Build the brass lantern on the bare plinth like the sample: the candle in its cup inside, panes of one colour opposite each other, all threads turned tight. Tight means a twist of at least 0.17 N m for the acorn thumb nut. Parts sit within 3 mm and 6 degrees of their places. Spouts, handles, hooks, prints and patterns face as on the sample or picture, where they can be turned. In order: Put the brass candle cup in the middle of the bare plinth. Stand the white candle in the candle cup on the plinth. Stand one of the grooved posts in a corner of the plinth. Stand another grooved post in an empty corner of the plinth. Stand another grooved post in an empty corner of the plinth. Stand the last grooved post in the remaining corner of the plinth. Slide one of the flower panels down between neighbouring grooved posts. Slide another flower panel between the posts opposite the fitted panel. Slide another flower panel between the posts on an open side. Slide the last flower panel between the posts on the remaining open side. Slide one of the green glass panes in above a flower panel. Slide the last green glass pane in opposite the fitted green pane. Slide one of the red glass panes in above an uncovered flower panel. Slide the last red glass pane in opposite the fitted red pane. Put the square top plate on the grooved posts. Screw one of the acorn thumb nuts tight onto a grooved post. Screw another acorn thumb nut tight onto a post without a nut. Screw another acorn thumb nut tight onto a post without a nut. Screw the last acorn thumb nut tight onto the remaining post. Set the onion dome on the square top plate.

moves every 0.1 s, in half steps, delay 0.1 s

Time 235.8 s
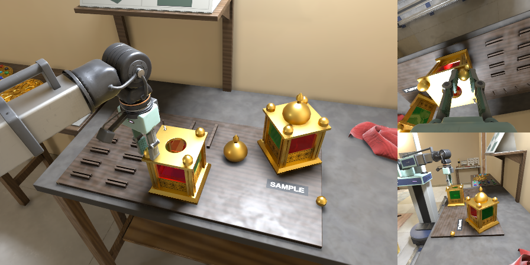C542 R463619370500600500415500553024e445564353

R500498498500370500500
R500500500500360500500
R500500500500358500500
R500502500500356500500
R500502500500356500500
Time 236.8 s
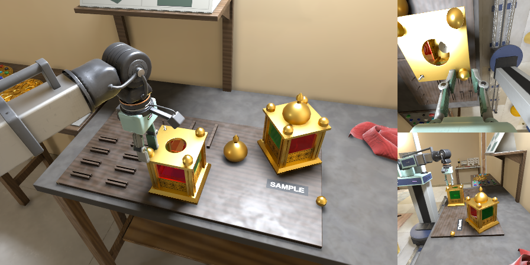C542 R463619370500600500484500401034e445564353

R500500500500358500500
R500500500500356500500
R500500500500356500500
R500500500500356500500
R500500500500356500500
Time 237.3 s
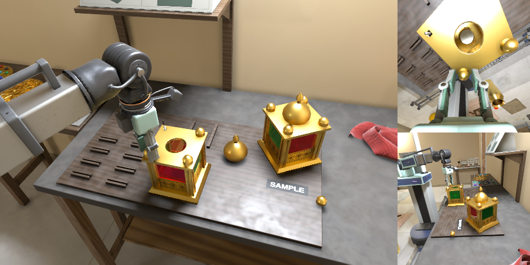C542 R463619370500600500577500436034e445564353

R500500500500356500500
R500500500500356500500
R500500500500356500500
R500500500500356500500
R500500500500358500500
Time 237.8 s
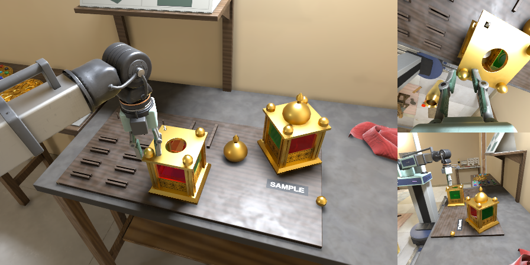C542 R463619370500600500597500525034e445564353

R500500500500358500500
R500500500500372500484
R500500500500448500500
R500500500500538500500
R500500500500608500500
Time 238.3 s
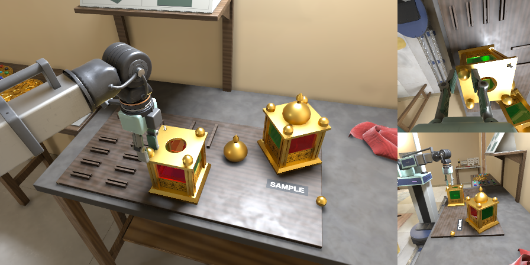C542 R463619370500600500542500591024e445564353

R500500500500636500500
R500500500500642500500
R500500500500644500493
R500500500500644500504
R500500500500644500500
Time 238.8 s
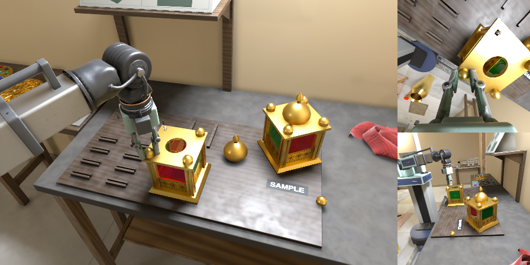C542 R463619370500600500599500517024e445564353

R500500500500644500500
R500500500500644500500
R500500500500644500500
R500498500500644500500
R500498500500642500500
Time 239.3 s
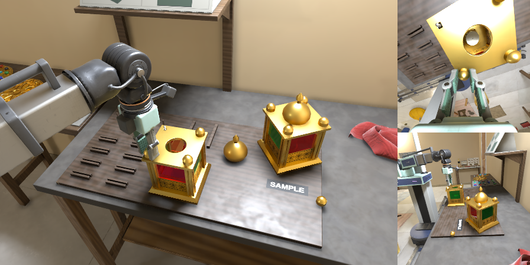C542 R462619370500600500572500430024e445564353

R500498500500642500500
R500498500500644500500
R500498498500646500500
R500498498500646500500
R500500498500646500500
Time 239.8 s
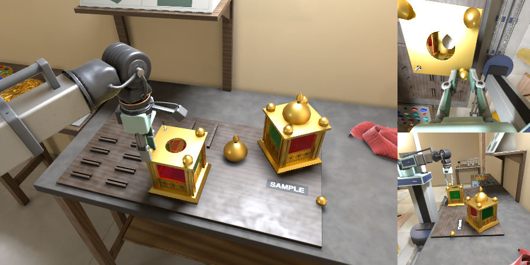C542 R463619370500600500476500403025e445564353

R500500498500644500500
R500500500500644500500
R500500500500644500500
R500500500500642500500
R500500500500622500500
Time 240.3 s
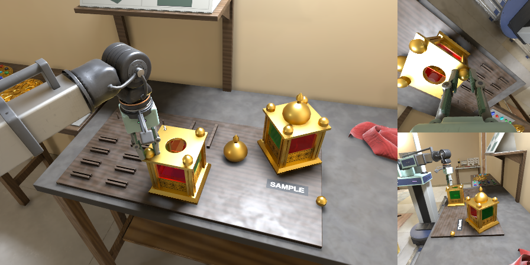C542 R463619370500600500402500482025e445564353

R500500500500596500500
R500500500500564500500
R500500500500540500500
R500500500500520500500
hold
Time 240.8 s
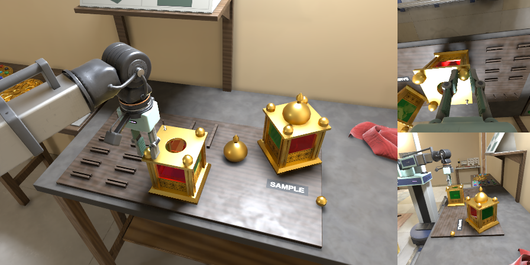C542 R462619370500600500407500538024e445564353

R500500500500504500500
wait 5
R500502500
hold
hold
R500502500500500500510
hold
hold
